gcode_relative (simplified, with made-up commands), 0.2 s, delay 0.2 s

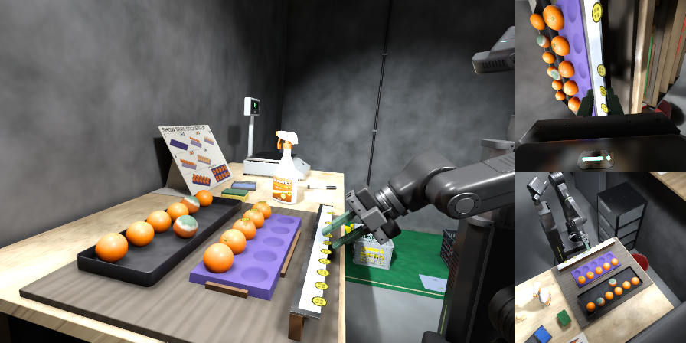R 51 -364 76, 6 -74 -67, -6 67 -74, 24. Base. Camera 628 -317 319, -91 -36 -19, -37 93 5

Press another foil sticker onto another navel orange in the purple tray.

G91 G1 X3.7 Y-11.4 Z23.0 A1.5 B0.0 C0.0 S23.7
